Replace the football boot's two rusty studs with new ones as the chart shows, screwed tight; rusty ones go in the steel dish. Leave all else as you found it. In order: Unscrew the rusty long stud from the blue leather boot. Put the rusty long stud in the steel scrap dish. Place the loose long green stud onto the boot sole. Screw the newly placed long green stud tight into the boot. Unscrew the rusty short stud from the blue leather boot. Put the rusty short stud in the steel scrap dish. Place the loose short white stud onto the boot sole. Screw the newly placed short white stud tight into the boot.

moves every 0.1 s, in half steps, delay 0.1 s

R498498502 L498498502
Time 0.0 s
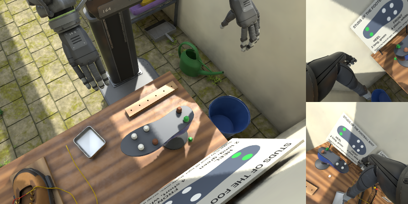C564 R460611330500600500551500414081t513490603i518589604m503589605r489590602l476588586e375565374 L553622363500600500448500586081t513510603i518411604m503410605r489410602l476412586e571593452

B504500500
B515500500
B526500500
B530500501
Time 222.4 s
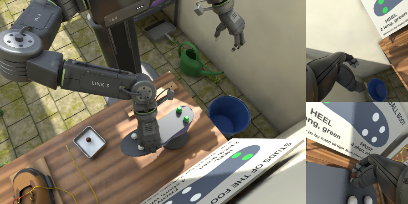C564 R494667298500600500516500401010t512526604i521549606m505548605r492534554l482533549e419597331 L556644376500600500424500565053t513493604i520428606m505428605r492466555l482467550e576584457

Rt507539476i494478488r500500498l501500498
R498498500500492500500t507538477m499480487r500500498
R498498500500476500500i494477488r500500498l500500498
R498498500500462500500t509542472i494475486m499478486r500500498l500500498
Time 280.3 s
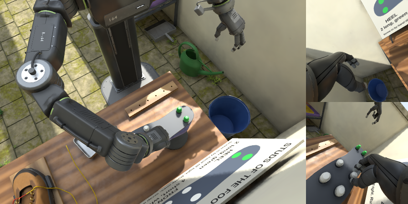C564 R495666298500600501578499563015t513525605i520553606m505552606r492534556l483533550e421619327 L556644376500600500424500565053t513493604i520428606m505428605r492466555l482467550e576584456

Rt502519492i498488496m500491495
R498498502t502515495i499491497m500493497r500500497
Rt502515495i498489497m500492497l500500498
Rt502517494i498488496m500491497r500500498
R496498502m500492497r499500498l500500498
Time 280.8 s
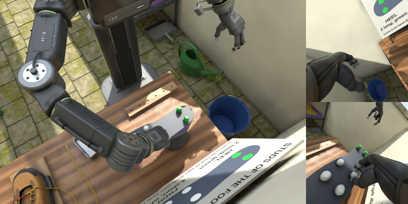C564 R495666298500600501577500564011t513527604i521551606m505550605r492534553l482533548e421619327 L556644376500600500424500565053t513493604i520428606m505428605r492466555l482467550e576584457

Rt502514495i498491497m499494497r499500498l500500498
Rt501510497i498493498m499496498r500500498
Rt501507498i498494498m500497499r500500498l500501498
R496498502t501506498i499495498m500498499r500501498
Rt501505499
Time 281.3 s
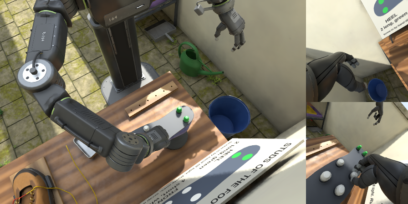C564 R495666298500600501577500564012t512526604i520551606m505550605r492534550l482534545e421619327 L556644377500600500424500565053t513493604i520428606m505428605r492466555l482467550e576584457

Rt501504499i499495499
R496498502500512500500t502509498i499493498m500495498r500501500
R496498502500534500500t502513496i498491497m500494497r500501499l500500499
R496498502498566500500e438482502
R496498500498600500500t502511497i498493498m500495498l500501499
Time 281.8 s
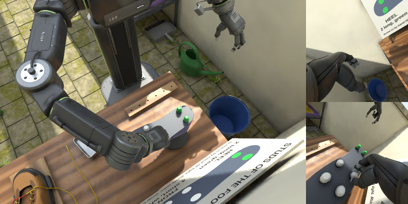C564 R495666299500600501581500558012t512526604i521551606m505550605r492535549l482534544e419619327 L556644376500600500424500565053t513493604i520428606m505428605r492466555l482467550e576584457

R494498501498622500500t502510497m500496499r500501499
R496498502500630498500
R496498502500628496500t502508498e465430513
R498498504499624494500t502506498m500496498
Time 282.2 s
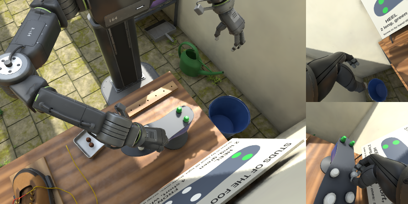C564 R495666298497600500600503498012t512527604i520552606m505550605r492536547l482535543e406613328 L556644377500600499424500565053t513493604i520428606m505428605r492466555l482467550e576585457

R498498504500624496500t501505499i499493498m500497499
R498498504498628496500t501504499i499494498
R498498502498636498500t501505499i499493498r500499501l501499501e568462502
R500498502496640498500
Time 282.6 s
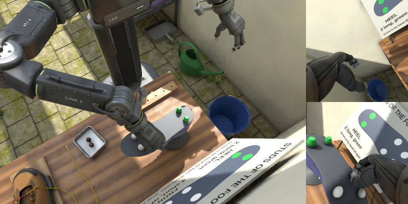C564 R495666299499600502578502438012t512527604i521552606m505550605r492536547l482535543e406602330 L556644376500600500424500565053t513493604i520428606m505428605r492466555l482467550e576584457

R500498502496642500500e615468508
R500498502496640500500i498494498e637452524
R498498502496638502500t501504499i499496499m500499500e650440542
R498496502496618502500t501502500i500499500e635454546
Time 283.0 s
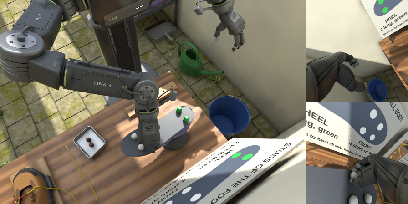C564 R495666299501600502498502400012t512526604i521551606m505550605r492535548l482534544e423596331 L555644376500600500424500565053t513493604i520428606m505428605r492466555l482467550e576584456

R500496502496584502500t501500500i500501500m500501500e600472539
R500496500496510500500t501499500i500502500m500502500
R498498500498438500500t501498500i500502500m500502500e466476501
R496498500500388500500t500498500i500503500m500502500e406496478
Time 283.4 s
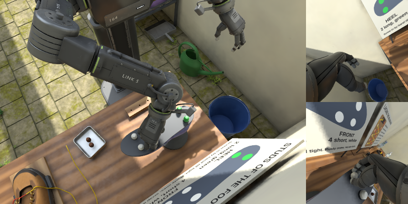C564 R495666299500600500450500413015t512524605i521552606m505551606r492535548l482534544e440589337 L556644377500600500424500565053t513493604i520428606m505428605r492466555l482467550e576584457

R496500504502366500500t500498500i500503500m500503500e368538460
R496498504500360498500i500503500e354566459
R496496500500360498500t500500499i500503500m500503500r500499502l500499502
R496496498498364498500t500501500
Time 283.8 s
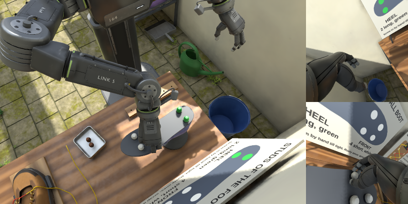C564 R495666299499600501519501402021t512522605i521555606m505554606r492535548l482534544e421592332 L556644377500600499424500565053t513493604i520428606m505428605r492466555l482467550e576584457

R496496500500368496500i499500500r500498503l500498502
R498496500500372496500r500498503l500499502
R500496498499376494500l501499502e466584485
R500496496500374496500r500500502l500500501e490602483
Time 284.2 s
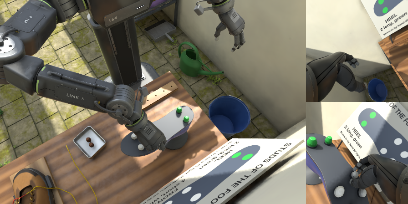C564 R494666299498600501577503437021t512522605i520557606m505556606r492533551l482533546e406600331 L555644376500600500424500565053t513493604i520428606m505428605r492466555l482467550e576585457

R498498498502368496500l500500501
R498498500504362496500t500503500i500497500m501497500r500501503l500501502
R500498504504360496500t501509498i500494499m500496499r500501502
R503498506503396494500t502518494i499489497m500491497r500501499l500501500e586524496 Le500500498
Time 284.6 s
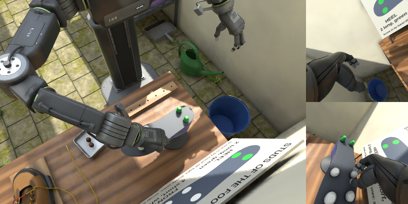C564 R494666298497600499598503517020t512523605i520556606m505556606r492533554l482532548e408615328 L555644376500600500424500565053t513493604i520428606m505428605r492466555l482467550e576584457

R501498506502462496500t503526489i498485494m499488494l500500498
R498498504500534498500t503525488i498486494l501500498
R496496504500592500500t503527488i498485495m500490496r500500498l501500498e430470504
R496496504500620500500t504523490i498487496m500492497r500500498l501501498
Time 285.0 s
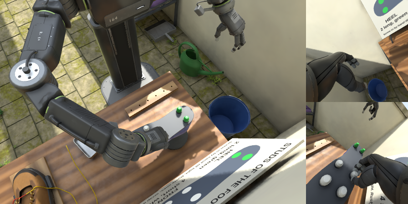C564 R495666298500600500587500549010t512529603i520553605m504550604r492534553l482533548e415618327 L556644376500600500424500565053t513493604i520428606m505428605r492466555l482467550e576584457

R498498504500630498500t505524489i497486495m500491496r500500498l500500498
R500498504500628496500t505522490r500500498l500500498
R501498506500626496500t505519493i497488496m500493497r500500498l500500498
R503496506500624496500t504517493i497489496m500495498r500500498
